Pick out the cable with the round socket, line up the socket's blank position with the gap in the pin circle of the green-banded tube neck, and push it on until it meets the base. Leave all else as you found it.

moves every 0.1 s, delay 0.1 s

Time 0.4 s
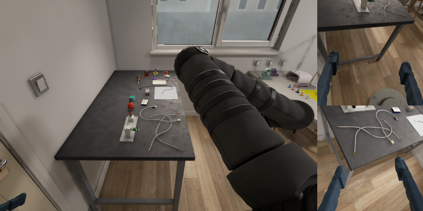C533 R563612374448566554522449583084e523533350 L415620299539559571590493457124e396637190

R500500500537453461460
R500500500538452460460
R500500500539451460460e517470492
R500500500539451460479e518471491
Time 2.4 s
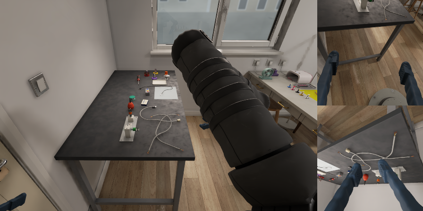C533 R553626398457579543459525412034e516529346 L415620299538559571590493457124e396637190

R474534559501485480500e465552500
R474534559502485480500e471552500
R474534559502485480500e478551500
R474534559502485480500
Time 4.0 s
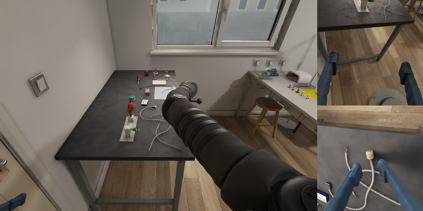C533 R532654448490594532520534408034e514572350 L415620299539559571590493457124e396637190

hold
hold
Re499504499
Re498513497
Re498523495
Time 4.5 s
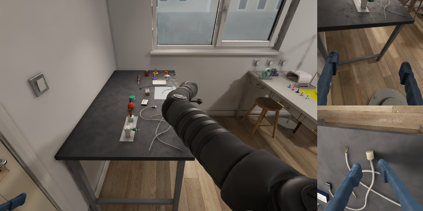C533 R532654448490594533520534408034e513573350 L415620299538559571590493457124e396637190

R500500500e499530494
Re502533493
Re505534493
R499500500e508533493
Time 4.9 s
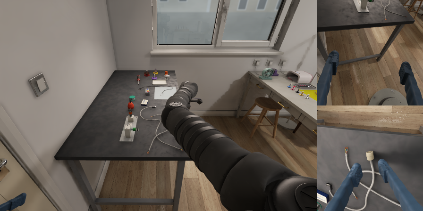C533 R532654448491594533519534408034e514582348 L415620299538559571590493457124e396637190

Re511532494
Re514531494
Re518530494
Re521529495
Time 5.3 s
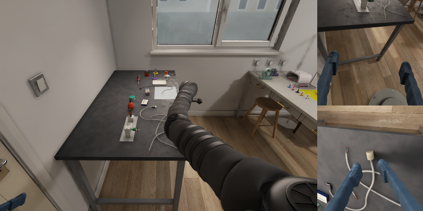C533 R532654448491594533519534408034e518592346 L415620299539559571590493457124e396637190

Re523527495
Re525525496
Re527522497
R500500500e529519497
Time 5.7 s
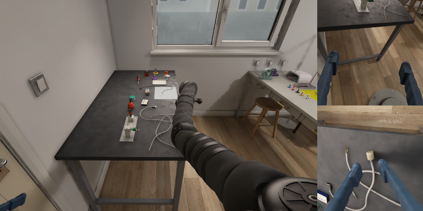C533 R532654448491594533519534408034e525600345 L415620299539559571590493457124e396637190

Re531517498
Re532514499
Re532511499
hold
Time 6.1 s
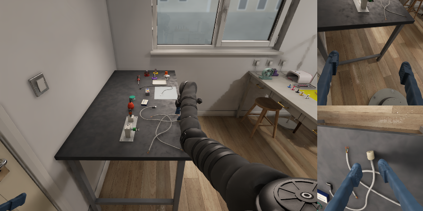C533 R532654448491594533519534408034e535604344 L415620299539559571590493457124e396637190

R500501500e516504500
hold
hold
hold
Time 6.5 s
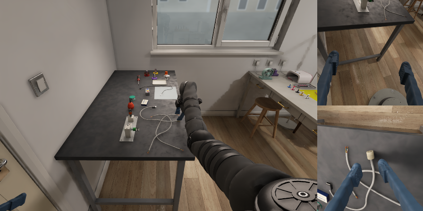C533 R532654448491594533519534408034e538605344 L415620299539559571590493457124e396637190

hold
R500500500
R500501500500500500492
R500506501
R499512503
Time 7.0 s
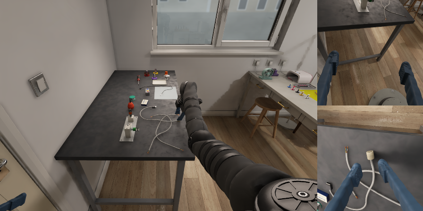C533 R532655448490594533519534408034e538605344 L415620299538559571590493457124e396637190

R498519506e491494502
R497525507e488491504
R496526507e488489505
R496524507e493488505
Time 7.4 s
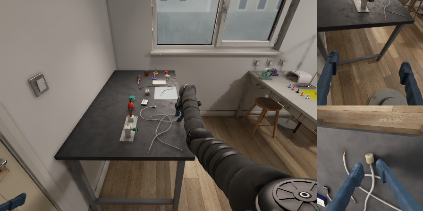C533 R531662450490594533519534408026e536602345 L415620299538559571590493457124e396637190

R497518506
R498513504
hold
R500504502
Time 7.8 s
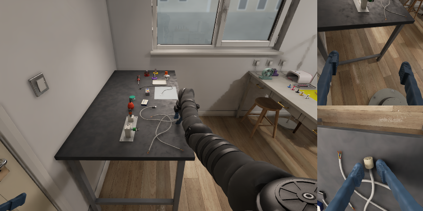C533 R531666451490594533519534408026e535599347 L415620299538559571590493457124e396637190

hold
R500504501501500500474
hold
hold
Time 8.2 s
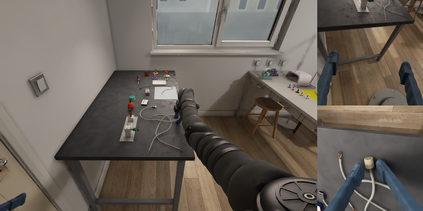C534 R530664452490594533521534408024e536597348 L416618298537559571591493459124e400635189

hold
hold
hold
hold
